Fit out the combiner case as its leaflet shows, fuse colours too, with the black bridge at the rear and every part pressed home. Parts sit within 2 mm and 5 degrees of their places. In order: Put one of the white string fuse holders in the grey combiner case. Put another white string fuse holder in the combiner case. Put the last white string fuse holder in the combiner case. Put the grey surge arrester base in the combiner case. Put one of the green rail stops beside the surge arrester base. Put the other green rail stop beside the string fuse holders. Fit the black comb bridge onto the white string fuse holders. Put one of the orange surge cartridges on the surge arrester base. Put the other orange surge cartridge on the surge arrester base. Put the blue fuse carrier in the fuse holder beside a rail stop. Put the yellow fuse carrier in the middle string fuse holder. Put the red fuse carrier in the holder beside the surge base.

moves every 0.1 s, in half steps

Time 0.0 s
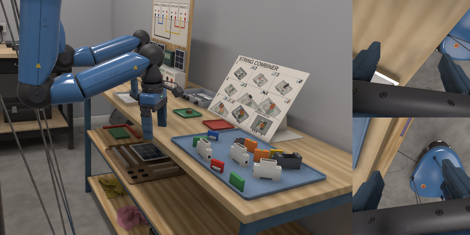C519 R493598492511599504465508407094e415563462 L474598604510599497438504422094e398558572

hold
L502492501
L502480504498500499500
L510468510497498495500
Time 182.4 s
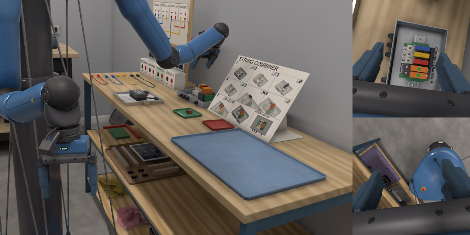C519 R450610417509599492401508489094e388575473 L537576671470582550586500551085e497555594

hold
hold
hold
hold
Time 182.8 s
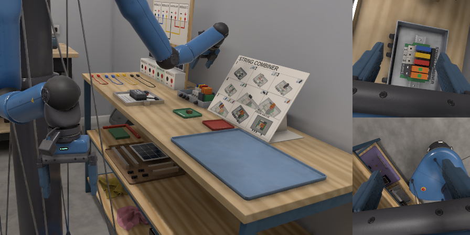C519 R450610417509599492401508489094e388575473 L537576671470582550586500552085e497555594

hold
hold
hold
hold
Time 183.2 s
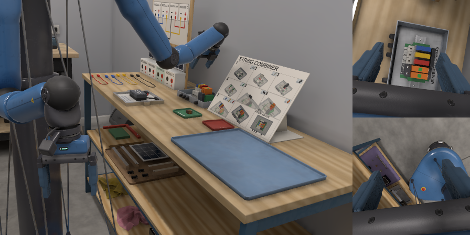C519 R450610417509599492401508489094e388575473 L537576671470581550586500552085e497555594

done
